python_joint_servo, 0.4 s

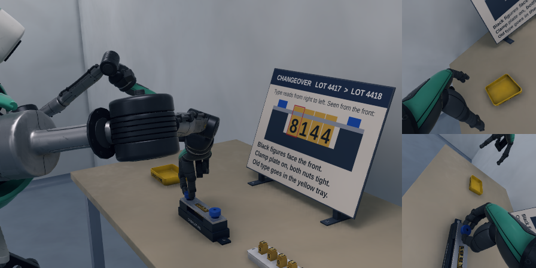R joints 115 49 -115 104 117 -42 -32, 498 -86 67, 2 0 -100, 29 96 0, 17, tips 15 31 123, 25 64 126, 5 63 125, -10 42 56, -22 42 51. L joints 56 50 -27 113 49 -95 35, 542 251 158, 0 0 -100, -100 0 0, 96, tips 15 12 123, 23 -106 124, 6 -106 125, -10 -40 67, -21 -39 60. Torso joints 231. Base. Camera 11 -1055 511, 46 85 -27, 87 -48 -4
right.servo_j([2.007, 0.850, -2.003, 1.812, 2.034, -0.735, -0.557])
right.gripper.move(0.017)
right.move_thumb(0.015, 0.031, 0.123)
right.move_index(0.025, 0.064, 0.126)
right.move_middle(0.005, 0.063, 0.125)
right.move_ring(-0.010, 0.042, 0.056)
right.move_little(-0.022, 0.042, 0.051)
left.servo_j([0.984, 0.866, -0.475, 1.966, 0.859, -1.661, 0.606])
left.gripper.move(0.096)
left.move_thumb(0.015, 0.012, 0.123)
left.move_index(0.023, -0.106, 0.124)
left.move_middle(0.006, -0.106, 0.125)
left.move_ring(-0.010, -0.040, 0.067)
left.move_little(-0.021, -0.039, 0.060)
torso.move(0.231)
base.move(0.000, 0.000, 0.000)

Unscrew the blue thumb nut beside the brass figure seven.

right.servo_j([1.802, 0.600, -1.784, 1.362, 2.324, -1.373, -1.552])
right.gripper.move(0.003)
right.move_thumb(0.018, 0.055, 0.114)
right.move_index(0.022, 0.049, 0.120)
right.move_middle(0.005, 0.050, 0.119)
right.move_ring(-0.011, 0.042, 0.056)
right.move_little(-0.022, 0.042, 0.050)
left.servo_j([0.980, 0.867, -0.475, 1.968, 0.858, -1.659, 0.607])
torso.move(0.232)
